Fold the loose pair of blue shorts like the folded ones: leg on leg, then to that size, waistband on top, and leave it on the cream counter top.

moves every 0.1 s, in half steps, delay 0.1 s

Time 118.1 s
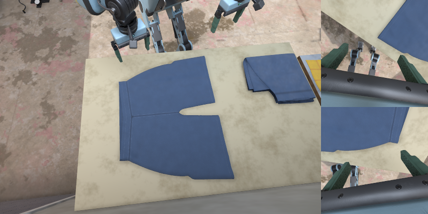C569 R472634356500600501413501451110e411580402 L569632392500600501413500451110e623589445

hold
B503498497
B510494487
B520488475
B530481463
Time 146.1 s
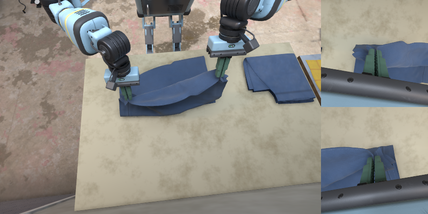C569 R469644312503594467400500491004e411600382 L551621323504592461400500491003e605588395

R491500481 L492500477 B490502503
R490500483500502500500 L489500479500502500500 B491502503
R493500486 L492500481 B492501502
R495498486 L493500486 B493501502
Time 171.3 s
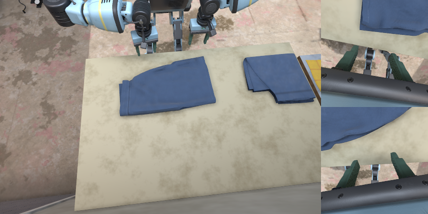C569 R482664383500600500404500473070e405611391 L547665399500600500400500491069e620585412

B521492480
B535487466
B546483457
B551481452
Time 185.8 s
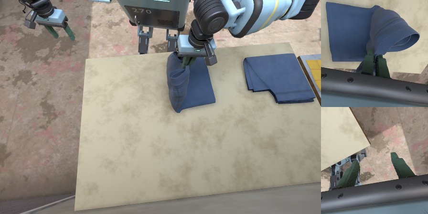C569 R389645388500600500401500515070e345609450 L524628337486599499401486491006e604583366

L530514504499500512500
L531514502498500514500
L531516502498500514500
L534520505500500515500
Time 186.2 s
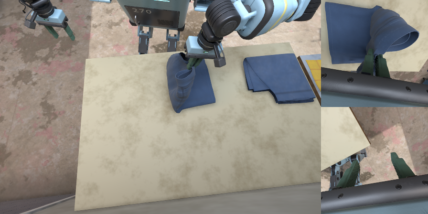C569 R389645388500600500401500515070e345609450 L530631337476597497403476491006e614589372

L536524503500500516500
L536526503498500516500
L536530503498500516500
L534532503498500516500
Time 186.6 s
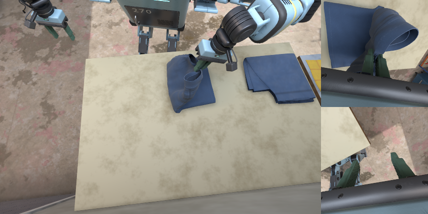C569 R389645388500600500401500515070e345609450 L538637338465594496407465491006e623598382

L536536503500500516500
L536538503500500516500
L536538503498500516500
L538538504498500516500
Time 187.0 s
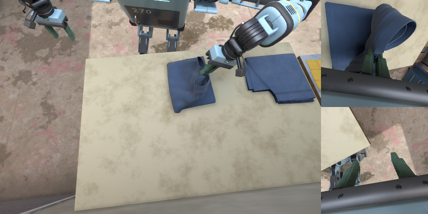C569 R389645388500600500401500515070e345609450 L546645339453588495412453491006e630606393

L538538504500500516500
L539538502500500516500
L539538502498500516500
L536536503498500514500
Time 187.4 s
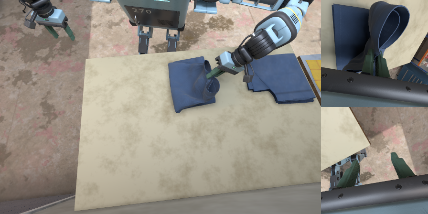C569 R389645388500600500401500515070e345609450 L554654340443582495419443492006e634611405

L536536503498500514500
L536536503498500514500
L534534503499500512500
L534532503499500512500
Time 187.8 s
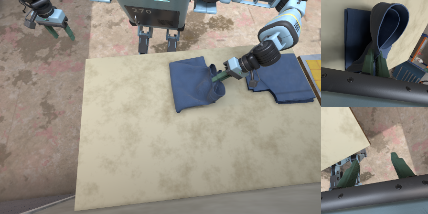C569 R389645388500600500401500515070e345609450 L562662341434575493425434493006e636613412

L532530502499500510500
L532528504500500508500
L531526502500500506500
L529526501500500506500
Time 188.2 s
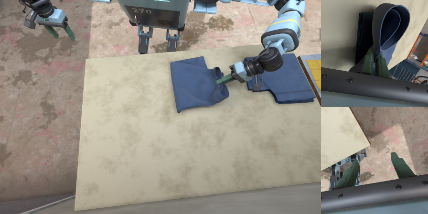C569 R389645388500600500401500515070e345609450 L569669341429570493430429493006e636614416

L526522503498500506500e500510508
Re501504498 L522518502498500506500e501518511
L514510502e498516508
hold
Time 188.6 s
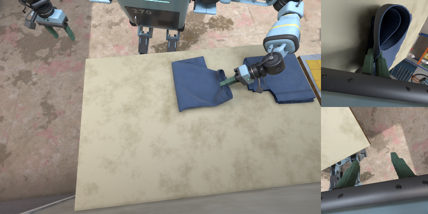C569 R389645388500600500401500515070e345609450 L575673342426567492433426494006e636616418

hold
hold
hold
hold
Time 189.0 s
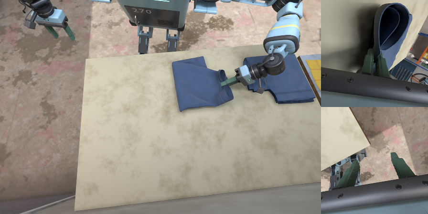C569 R389645388500600500401500515070e345609450 L575673342426567493433426494006e636616418

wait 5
L504504501
L510510501501500498500
L512512501501500496500
L508510500502500494510
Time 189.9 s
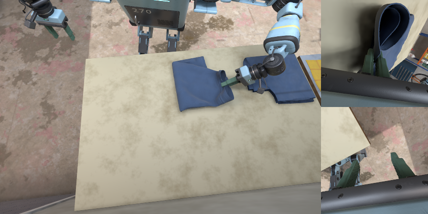C569 R389645388500600500401500515070e345609450 L576675342427568493432427493006e636616418

L504506499
hold
hold
hold
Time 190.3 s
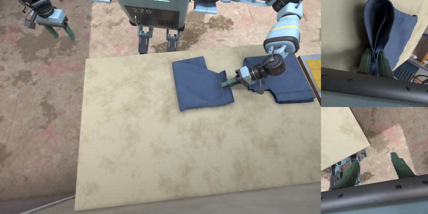C569 R389645388500600500401500515070e345609450 L577676342428569493431428493016e636616417

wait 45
L502500501500500500510
hold
L504500501500500500514
L510496501e499508510
L516494502e499514510
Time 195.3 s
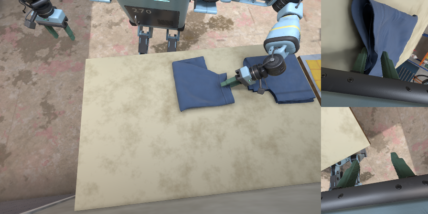C569 R389645388500600500401500515070e345609450 L578676342428570493431428493030e636617418

L524488502501500498500
L532484504499500496500
L543476503500500494500
L548470505500500492500
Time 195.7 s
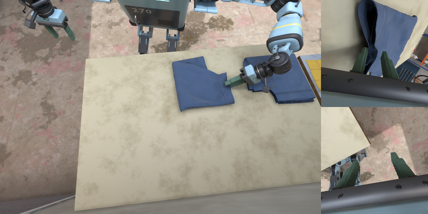C569 R389645388500600500401500515070e345609450 L584673343430571493429429493030e637619422

L547464504501500488500
L544458505502500486510
L538452514503500480500
L530446527503500474513
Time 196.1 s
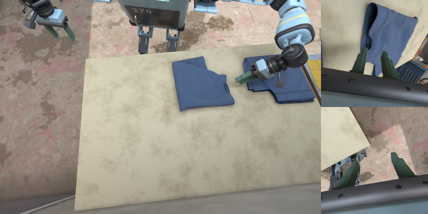C569 R389645388500600500401500515070e345609450 L594664344437577493423437493040e637619425

L522442541503500472500e499510527
L516442550504500470510e498512522
L507446553502500468500e499508520
L498454553504500470500
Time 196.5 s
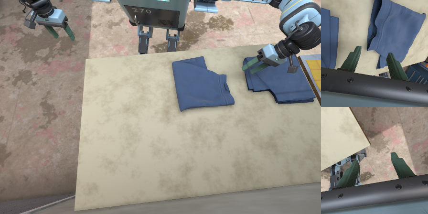C569 R389645388500600500401500515070e345609450 L598651353456589495411455491060e636621430

L495476534503500482500
L497494510
L500500500
hold
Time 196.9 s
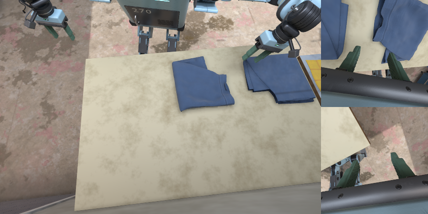C569 R389645388500600500401500515070e345609450 L598647359466594496406466491060e636621431

R500500500500500500507 L499500502500500500506
L502494515501500496500
R500500500500500500511 L509490529502502494509
L513486538502500492500
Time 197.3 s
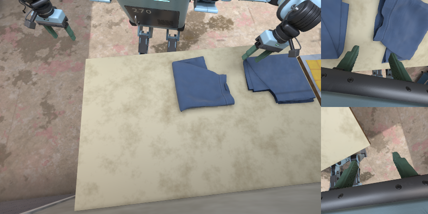C569 R389645388500600500401500515083e345609450 L599646361468595497406468491073e636621433

R500500500500500500507 L515484545500500492510e495498534
L518482550501500490500e495490542
R500500500500500500507 L517480554501500490510e494482548
L517480554503500490500e492474552
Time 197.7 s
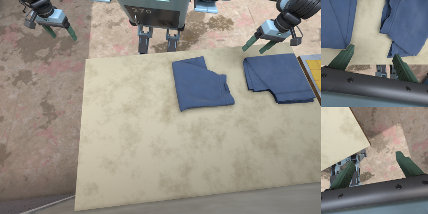C569 R389645388500600500401500515096e345609450 L602642372474597497404474491092e635620443

R500500500500500500506e500498500 L517480554503500488508e490470553
L516482550501500488500e487476548
R500500500500500500507 L515484545501500490507e485476548
R500498500 L514484541502500492500e485474548
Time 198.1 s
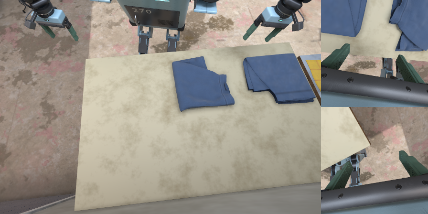C569 R389645388500600500401500515109e345609450 L606638383483598498402482490109e632614454

L512488534502500494500e485476542
L508492519e491486520
Le497492505
L500500500
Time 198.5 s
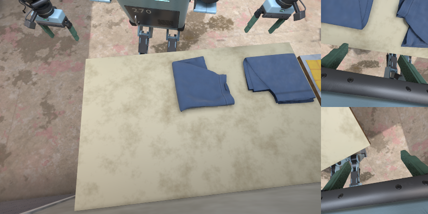C569 R389645388500600500401500515110e345609450 L608635389486599498401486490110e630611460

hold
hold
hold
hold
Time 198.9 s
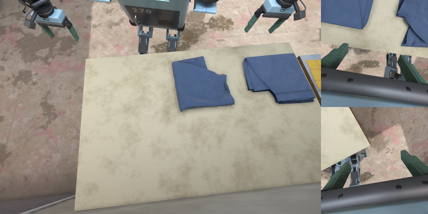C569 R389645388500600500401500515110e345609450 L608635389486599498401486490110e630610460

hold
hold
hold
hold
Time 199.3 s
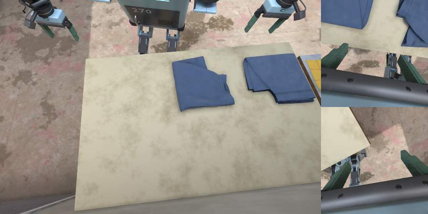C569 R389645388500600500401500515110e345609450 L608635389486599498402486490110e630611460

done
